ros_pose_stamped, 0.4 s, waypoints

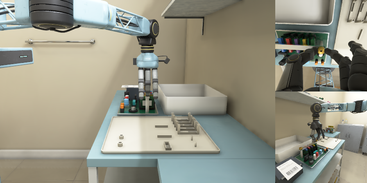R 754 184 114, 1 1 -100, 12 -99 -1, 20, tips 0 -22 175, 30 95 176, 0 21 177, -30 94 176. Camera 830 -856 321, -12 97 -20, 99 12 0
pose: {position: {x: 0.7535, y: 0.1840, z: 0.1143}, orientation: {x: -0.998, y: -0.059, z: -0.007, w: 0.005}}
gripper: {position: 0.0196}
thumb: {thumb_x: 0.0000, thumb_y: -0.0224, thumb_z: 0.1752}
index: {index_x: 0.0303, index_y: 0.0952, index_z: 0.1760}
middle: {middle_x: 0.0000, middle_y: 0.0205, middle_z: 0.1775}
ring: {ring_x: -0.0303, ring_y: 0.0944, ring_z: 0.1762}

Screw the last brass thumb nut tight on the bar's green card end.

pose: {position: {x: 0.7538, y: 0.1837, z: 0.1141}, orientation: {x: -0.965, y: 0.264, z: -0.008, w: 0.003}}
gripper: {position: 0.0051}
thumb: {thumb_x: 0.0000, thumb_y: -0.0126, thumb_z: 0.1720}
index: {index_x: 0.0303, index_y: 0.0948, index_z: 0.1762}
middle: {middle_x: 0.0000, middle_y: 0.0050, middle_z: 0.1722}
ring: {ring_x: -0.0303, ring_y: 0.0950, ring_z: 0.1764}
